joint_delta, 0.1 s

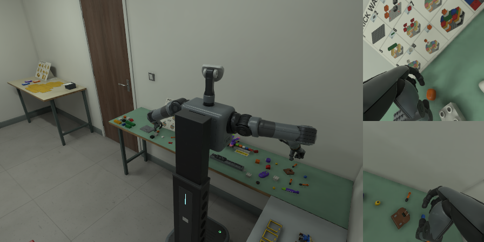R joints 24 95 -52 99 -126 36 -117, 497 -458 923, -1 0 -100, 91 -42 -1, 13, tips 17 26 107, 26 67 109, 6 44 75, -13 41 67. L joints -5 60 -2 54 84 -30 -42, 383 749 800, -2 21 -98, -99 -11 0, 21, tips 18 -20 108, 26 -72 109, 6 -44 75, -13 -40 67. Torso joints 757. Base. Camera -989 -594 1889, 71 54 -46, 60 -80 0

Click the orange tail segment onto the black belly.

R500500500500500500500499t500500500i500500500m500500500r500500500 L511491481488467519542500t500500500i500500500m500500500r500500500 B500500500
